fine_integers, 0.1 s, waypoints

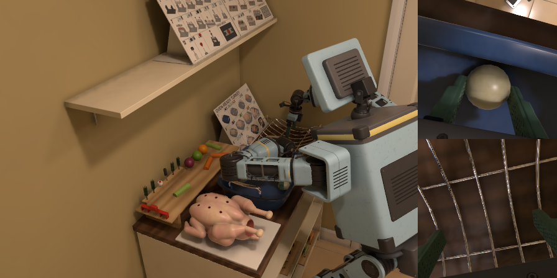R 657 -170 88, 12 7 -99, 50 -86 0, 110. L 355 145 35, -1 0 -100, -51 86 0, 52. Base. Camera -703 1115 1097, 76 -42 -49, -52 -85 -7
65690,-16955,8758,-29902,-8069,-2152,11000,35456,14458,3490,8241,-30219,32,5222,0,0,0

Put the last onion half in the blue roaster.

65698,-17019,8726,-29898,-8137,-2134,11000,35418,14413,1548,8230,-30231,81,4965,-1,42,-6
